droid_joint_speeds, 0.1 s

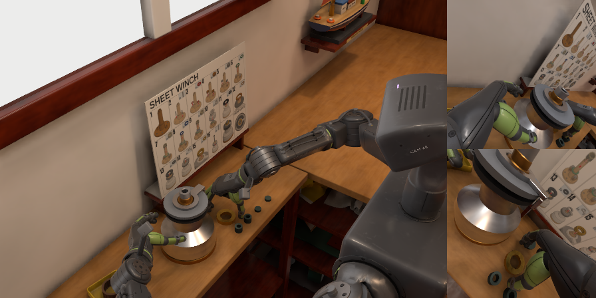R joints 69 39 -82 108 41 -70 59, 507 -103 33, 0 -2 -100, 97 25 -1, 77, tips 15 1 125, 24 93 126, 6 93 125, -10 40 66, -22 39 60. L joints 55 50 -67 92 116 -24 23, 545 93 106, -11 -90 -42, -99 12 2, 88, tips 15 4 124, 24 -98 125, 6 -99 125, -10 -40 66, -22 -39 59. Torso joints 371. Base. Camera -53 669 979, 47 -64 -61, -81 -59 0

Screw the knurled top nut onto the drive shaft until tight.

[-0.13, -0.01, -0.04, -0.08, -0.14, 0.12, 0.01, 0.27, 0.002, 0.030, 0.001, 0.000, -0.021, 0.000, 0.000, -0.023, 0.000, 0.000, 0.000, 0.000, 0.000, 0.000, 0.000, 0.00, 0.00, 0.00, 0.00, 0.00, 0.00, 0.00, 0.08, 0.000, 0.000, 0.000, 0.000, 0.000, 0.000, 0.000, 0.000, 0.000, 0.000, 0.000, 0.000, 0.000, 0.000, 0.000, 0.000, 0.000, 0.000, 0.00]
